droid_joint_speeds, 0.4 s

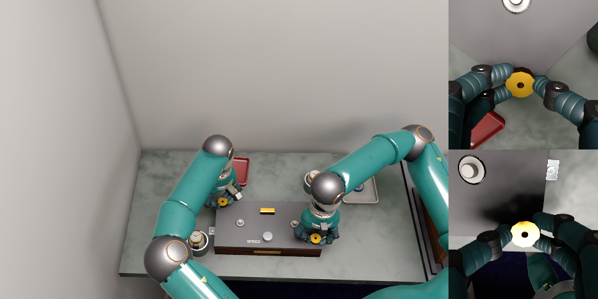R joints 125 46 -61 119 105 -100 -142, 376 -16 875, 0 0 -100, -41 -91 0, 16, tips 0 -17 144, 12 17 146, -12 15 146. L joints 147 59 -106 84 -63 81 148, 585 147 875, 0 0 -100, -15 99 0, 16, tips 0 16 144, 12 -17 146, -12 -16 146. Torso joints 293. Base. Camera -27 391 1963, 56 -24 -79, -45 -89 -4

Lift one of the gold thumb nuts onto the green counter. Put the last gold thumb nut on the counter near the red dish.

[-0.01, -0.01, 0.02, -0.01, 0.00, -0.02, -0.60, 0.99, 0.000, 0.000, 0.000, 0.000, 0.000, 0.000, 0.000, 0.000, 0.000, 0.09, -0.02, -0.13, -0.01, 0.08, -0.06, 0.56, 0.99, 0.000, 0.000, 0.000, 0.000, 0.000, 0.000, 0.000, 0.000, 0.000, -0.002, 0.000, 0.000, 0.000]
